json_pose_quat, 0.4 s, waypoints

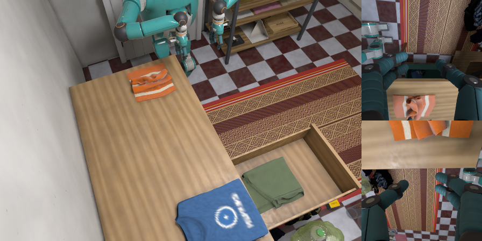R 450 -107 964, 9 -3 -100, -100 0 -9, 45, tips 0 -32 145, 12 31 146, -12 31 146. L 444 113 960, 8 -3 -100, 100 1 8, 47, tips 0 33 145, 12 -32 146, -12 -31 146. Base. Camera 1471 -511 2103, -47 18 -86, 39 92 -2
{"right": {"position": [0.450, -0.107, 0.964], "rotation": [0.021, -0.705, 0.708, -0.042], "gripper": 0.045, "thumb": [0.000, -0.032, 0.145], "index": [0.012, 0.031, 0.146], "middle": [-0.012, 0.031, 0.146]}, "left": {"position": [0.444, 0.113, 0.960], "rotation": [0.039, 0.705, 0.708, 0.015], "gripper": 0.047, "thumb": [0.000, 0.033, 0.145], "index": [0.012, -0.032, 0.146], "middle": [-0.012, -0.031, 0.146]}, "base": [0.000, 0.000, 0.000]}

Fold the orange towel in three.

{"right": {"position": [0.450, -0.106, 0.964], "rotation": [0.020, -0.705, 0.708, -0.043], "index": [0.012, 0.030, 0.147], "middle": [-0.012, 0.030, 0.146]}, "left": {"position": [0.444, 0.114, 0.960], "gripper": 0.046}, "base": [-0.018, -0.021, 0.001]}
